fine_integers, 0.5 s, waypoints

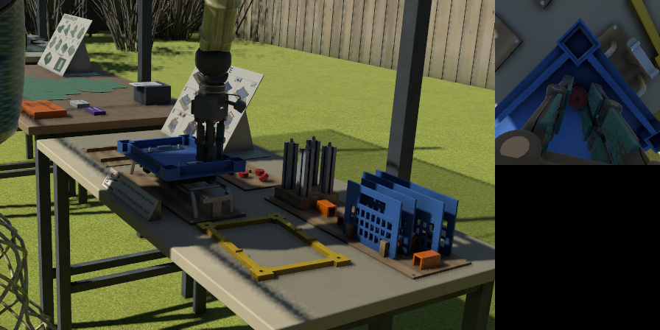R 617 -98 129, 0 0 -100, -82 -57 0, 23. Base. Camera -112 -1554 562, 48 83 -27, 87 -49 5
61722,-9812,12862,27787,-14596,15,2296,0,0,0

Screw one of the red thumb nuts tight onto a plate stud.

61839,-9857,13137,22827,-21621,117,1746,5,1,-4
